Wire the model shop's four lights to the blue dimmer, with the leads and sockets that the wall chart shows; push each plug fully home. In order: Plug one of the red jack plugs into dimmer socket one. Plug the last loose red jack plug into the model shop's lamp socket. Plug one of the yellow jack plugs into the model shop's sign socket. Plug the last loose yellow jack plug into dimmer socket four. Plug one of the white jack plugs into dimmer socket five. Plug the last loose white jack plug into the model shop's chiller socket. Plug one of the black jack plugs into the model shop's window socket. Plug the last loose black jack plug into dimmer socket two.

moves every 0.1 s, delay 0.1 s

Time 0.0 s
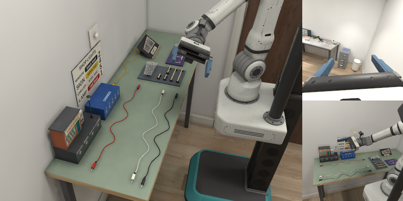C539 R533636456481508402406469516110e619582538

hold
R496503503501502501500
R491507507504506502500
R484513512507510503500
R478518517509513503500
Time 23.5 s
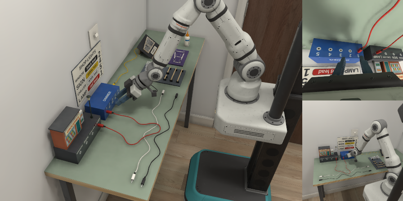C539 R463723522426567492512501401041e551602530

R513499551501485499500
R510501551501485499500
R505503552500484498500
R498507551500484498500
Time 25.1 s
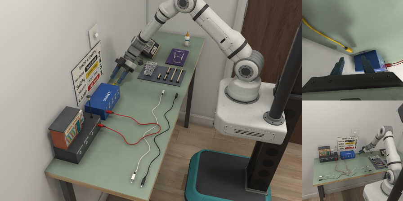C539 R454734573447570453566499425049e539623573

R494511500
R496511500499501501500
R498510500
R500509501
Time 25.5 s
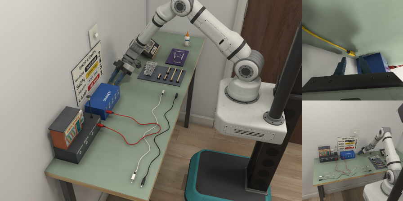C539 R451739573446569452565499424037e536627574

R500506501
R500503500
hold
hold
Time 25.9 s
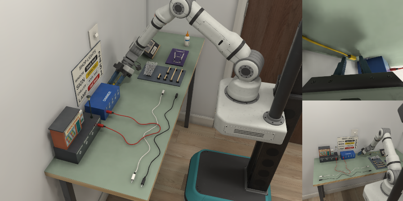C539 R450742573445569452565499424037e535629575

R500500500500500500463
hold
hold
hold
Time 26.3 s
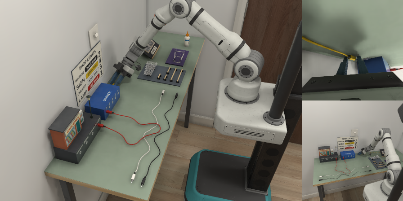C539 R450742573445569452565499424022e535629575

hold
hold
hold
hold
R504488498500501500500
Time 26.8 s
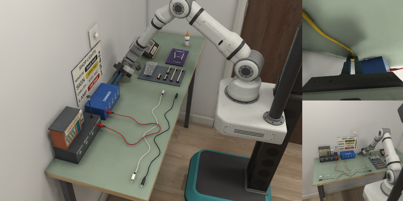C539 R450742573445569452565499424010e535629575

R509478495500503500500
R521473486500505500500
R532476478500507500500
R539481473500509500500
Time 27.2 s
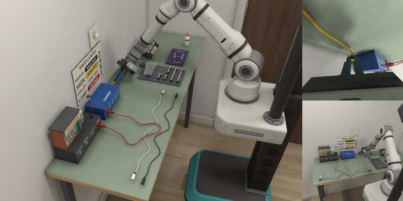C539 R455735571443569455562499421010e540621571

R541487470500509500500
R538491466500509499500
R532492462500509499500
R518494456500509500500
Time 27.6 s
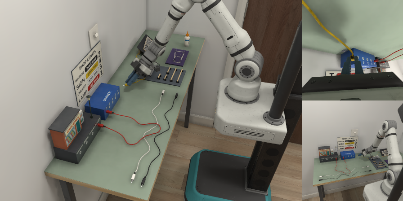C539 R473728556437569465548499412010e551606562

R504498451500509500500
R494501449500509499500
R489500449500510500500
R488500449500510500500
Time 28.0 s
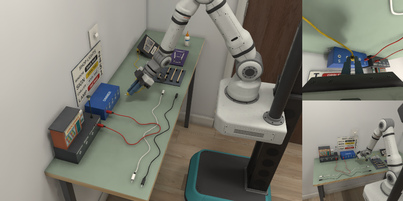C539 R475727535433570474536499407010e553601547

R488500449500510500500
R487501449500511500500
R488501450499511500500
R488500450499511500500
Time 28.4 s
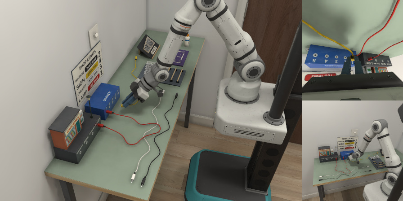C539 R469727513430570485521500402010e551602529

R488500450500511500500
R488500449500511500500
R488501450500511500500
R488501450500511500500
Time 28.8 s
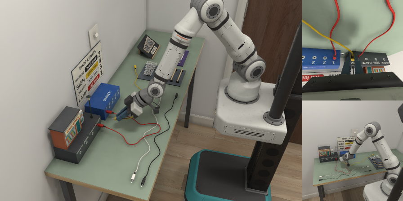C539 R464727491428570497504500400010e550606513

R489501450500511500500
R488501450499511500500
R486502452499512500500
R479507460500512500500
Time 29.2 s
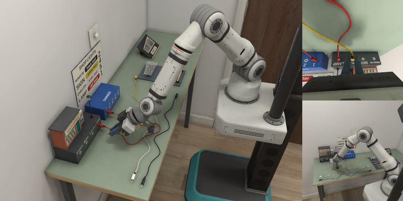C539 R459728469429570509488500401010e549613497

R473512470500511500500
R472513485500508500500
R477511498500506500500
R487506503
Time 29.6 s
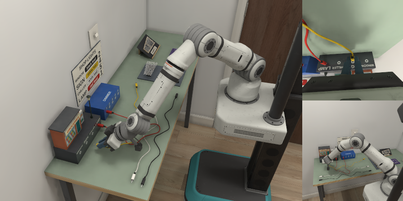C539 R449732459431570519474501403010e544626487

hold
hold
hold
R496498503
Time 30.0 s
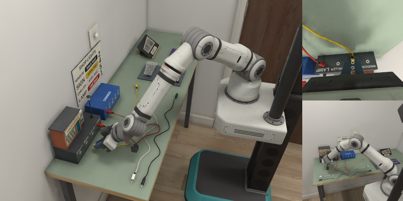C539 R446734459431570521472501404010e542629486

R492497504
R491498504
R492499503
R493500503
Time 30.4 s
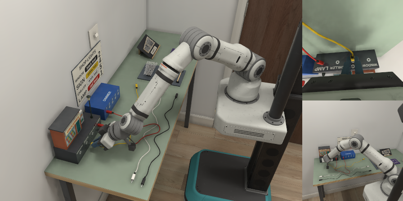C539 R443733461431570521472501404010e541629487

R492500503
R491500502
R490499503
R489499503
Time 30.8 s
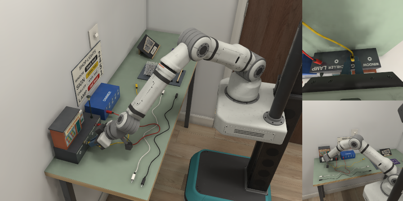C539 R440733462432570521472501404010e539631488

R488499504
hold
R493499503
hold
hold
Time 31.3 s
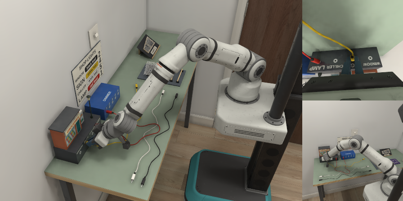C539 R438733462432571520472501404010e538632489

R498499501
R501499500
R502499500
hold
hold
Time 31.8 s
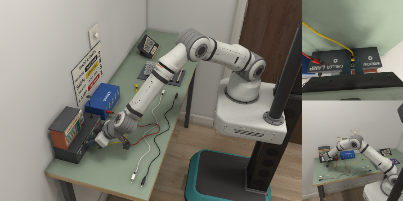C539 R438733462431570521472501404010e538632489

R502499500500501500515
R502499500500501500512
hold
hold
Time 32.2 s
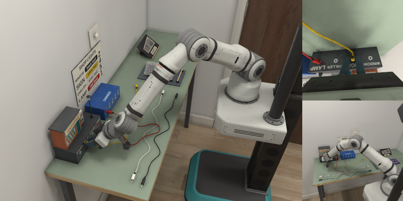C539 R438733462432570521471501404020e538632489

hold
hold
R508491500500502500500
R517482503500505500500
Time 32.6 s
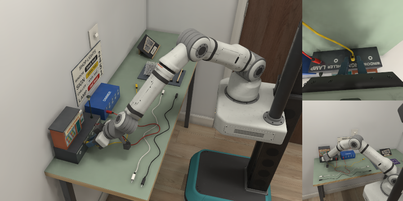C539 R439733462432570522471501404022e538632488

R525478518500510500500
R528483536500514500500
R524490550500516500500
R521497556501516500503
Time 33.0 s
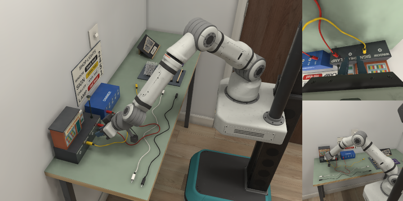C539 R449725473435569532456500410022e544622491

R519500558501517500500
R519500558501517500507
R519500558501517500500
R519500557500517500500
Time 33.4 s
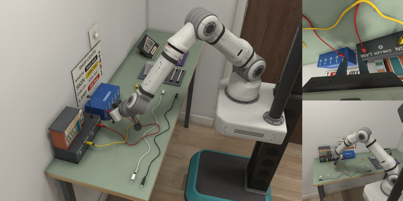C539 R457725497445569547436501423029e545616499

R519501557500517500500
R519501557501517500500
R519501556501517500500
R519502556500516499500
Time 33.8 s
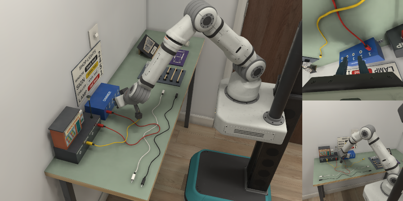C539 R465725522458569559419500442029e545612508

R519502557500516500500
R519501556501516500500
R519502555501516500500
R519504554501517500500
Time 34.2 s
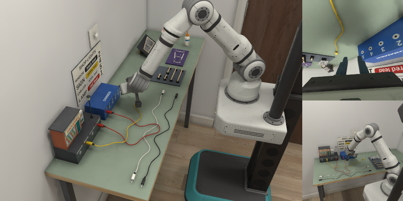C539 R473726546473568568407501462029e543610518

R518509553501516500500
R517515548500515500500
R513517536500512500500
R509516523501509500500
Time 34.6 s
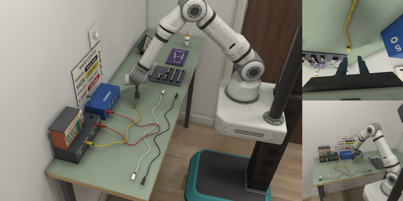C539 R481731568489568572401501485029e539612529

R505509511
R502503504
R501500500500500500500
hold
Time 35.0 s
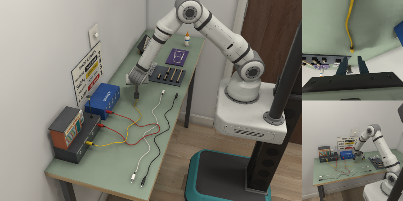C539 R483734572494568573400501490029e536615532

hold
R500504502500501500500
R500510505500503500500
R500514505500503500500
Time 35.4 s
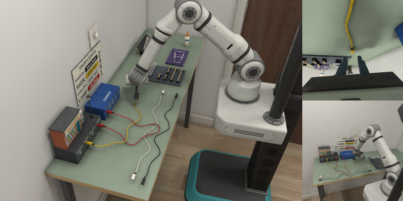C539 R483735572494568573400501491029e536616532

R501514503500502500500
R501511501
R500508500500501500500
hold
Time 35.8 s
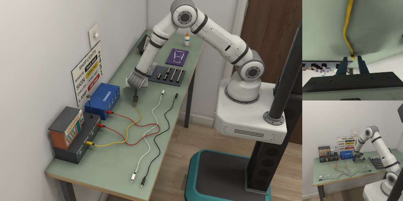C539 R483741574497568574400501495029e532620533

hold
R501500500500500500471
hold
R500500500
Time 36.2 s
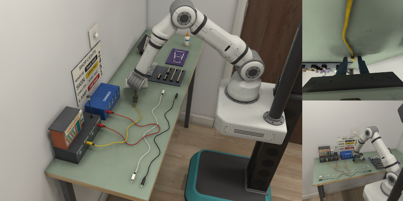C539 R483742574497568574400501495028e531621533

hold
hold
hold
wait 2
R500493499500496500500
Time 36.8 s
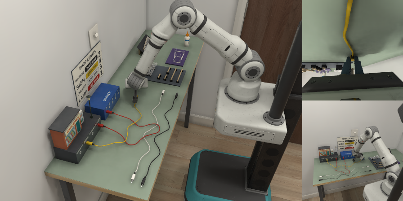C539 R483742574497568574400501495010e531621533

R499486498500492500500
R499480494500488501500
R498480489500484500500
R497484483500482500500
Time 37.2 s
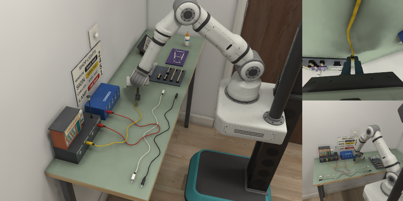C539 R482737573489568573401501484010e536616532

R496489478500482500500
R496495475500482500500
R495498474500481500500
R496500475500481500500
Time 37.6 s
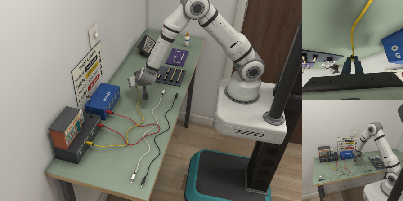C539 R481731565472568568408501462010e542609529

R496501475499482500500
R496501474499482500500
R495501474500482500500
R495501474500482500500
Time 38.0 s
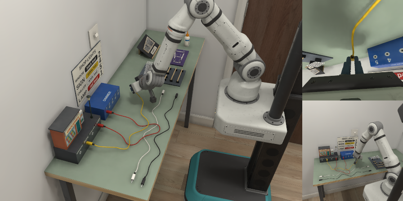C539 R479732553453568556424501435010e545607526

R495501474500481500500
R495501474499481500500
R492501475499482500500
R488502479500482500500
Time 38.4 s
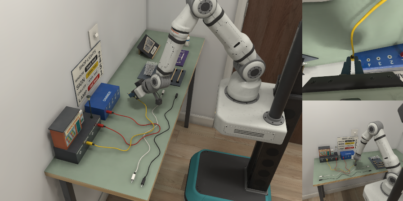C539 R477732541439568541445501417010e547606524

R484503484500483500500
R484502492500486500500
R488501498500490500500
R493500501500495501500
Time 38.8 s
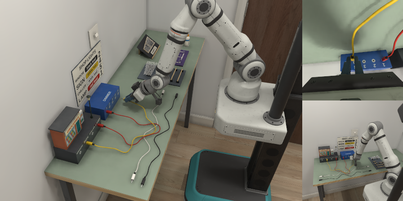C539 R471733534431568525467501406010e546607525

hold
hold
hold
R496499502499499499500
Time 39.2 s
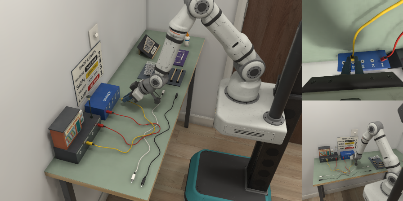C539 R469734534430568522471501404010e545607526

R493498503499499498500
R491498504
R492499503
R492500503
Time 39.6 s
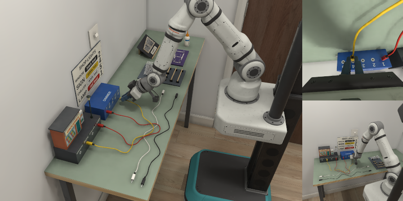C539 R466733535431569520472500404010e545607528

R493500503
R492500502
R491500503
R489500504
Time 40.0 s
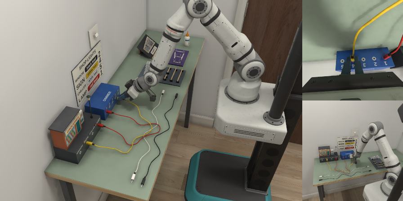C539 R463733536431570520472500404010e544608529

R489499503
R490499503
hold
R498499501
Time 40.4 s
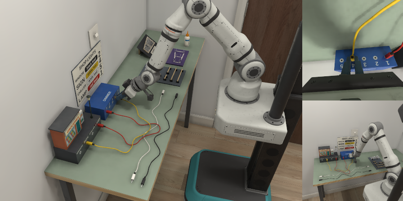C539 R461733537432570520472500404010e543609529

R501499500
R502499499
hold
hold
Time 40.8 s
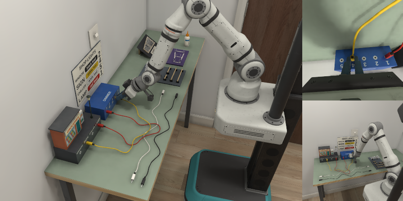C539 R461733537431569521472500404010e543609529

R502499499500500500514
R502499499500500500512
hold
hold
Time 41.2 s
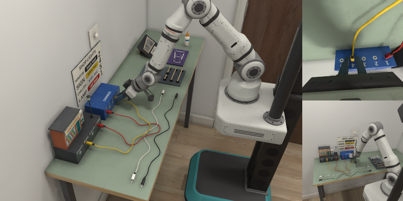C539 R461733537431569521472500404024e543609529

hold
hold
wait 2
R505495499500503500500
R510490499500507500500
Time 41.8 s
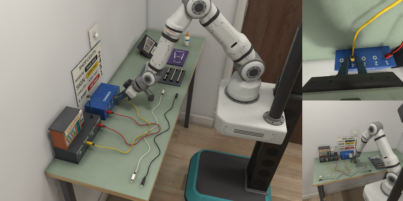C539 R461733537431569521472500404022e543609529

R514486499500512500500
R518486500500517500500
R521488503500518500500
R522490505500518500500
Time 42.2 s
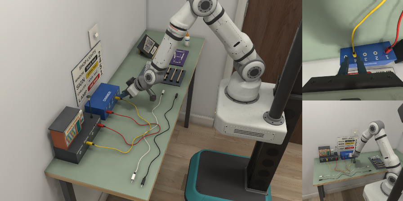C539 R466729537434569530459500409022e548605525

R523493508500519499500
R523496509500519499504
R523498510500518500500
R523500511501518500507
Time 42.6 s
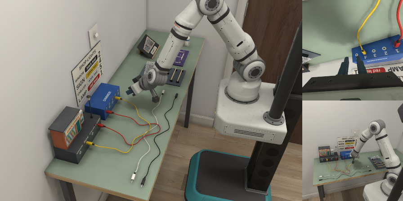C539 R475725539445569547436500424022e552602522

R523501511501519500500
R523501511500519500500
R523500512500518499500
R523500512500518499500
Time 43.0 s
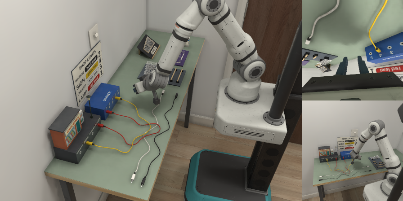C539 R487725545462569562415500447029e552602520

R522501511500518500500
R522502511500519500500
R523502512500519500500
R523502512501518500500
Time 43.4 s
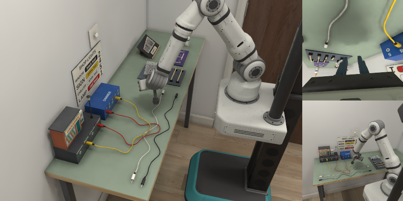C539 R497725550480569569404501472029e552603520

R523504511501518500500
R522506510500518500500
R521508510500518499500
R521509510500519499500
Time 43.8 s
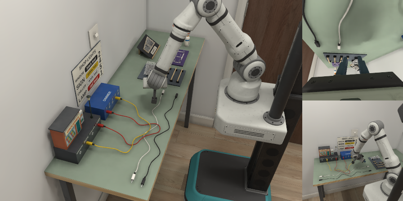C539 R505726554497568573400500495029e550604522

R519511508500518500500
R517513507500517500500
R514511506500514500500
R510508504500510500500
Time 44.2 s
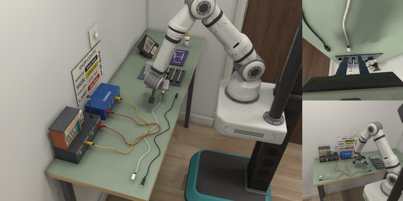C539 R515731558519568570403501525029e545608524

R505504501500505500500
R501502500
hold
hold
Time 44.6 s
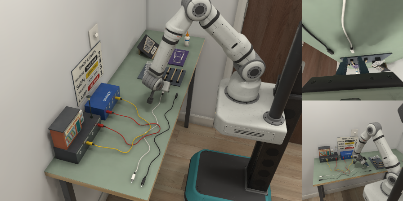C539 R517734559525568568406501534029e542610525

R501505503500499500500
R502510506500498500500
R502513505500497500500
R501513503500497500500
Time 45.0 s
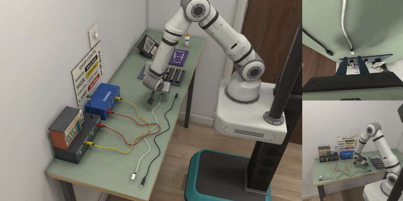C539 R518736561525568569406501533029e541611526

R501512501
R500509501
R500504500
hold
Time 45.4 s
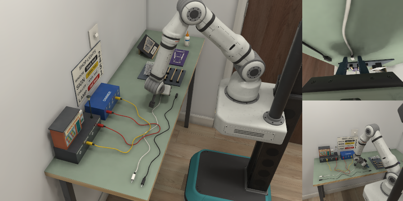C539 R518741561523568569405501531029e538614525

R500500500500500500471
hold
hold
hold
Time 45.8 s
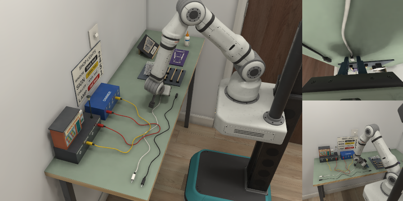C539 R518741561523568569405501531018e538614525

hold
hold
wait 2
R500493500500496500500
R499487499500492500500
